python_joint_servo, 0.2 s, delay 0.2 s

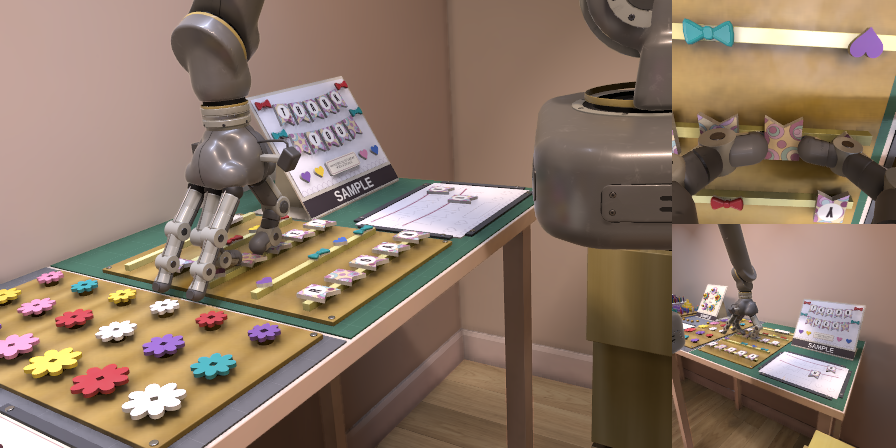R joints 15 34 5 115 -15 35 -86, 535 -94 14, 0 0 -100, 34 94 0, 23, tips 0 -25 158, 30 117 163, 0 21 159, -30 116 164. Torso joints 715. Camera 151 700 321, 29 -91 -30, -96 -28 -9
arm.servo_j([0.263, 0.601, 0.082, 2.010, -0.257, 0.618, -1.496])
arm.gripper.move(0.023)
arm.move_thumb(0.000, -0.025, 0.158)
arm.move_index(0.030, 0.117, 0.163)
arm.move_middle(0.000, 0.021, 0.159)
arm.move_ring(-0.030, 0.116, 0.164)
torso.move(0.715)

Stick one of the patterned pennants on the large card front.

arm.servo_j([0.286, 0.599, 0.091, 2.014, -0.213, 0.609, -1.466])
arm.gripper.move(0.007)
arm.move_thumb(0.000, -0.021, 0.157)
arm.move_index(0.030, 0.104, 0.172)
arm.move_middle(0.000, 0.016, 0.157)
arm.move_ring(-0.030, 0.104, 0.172)
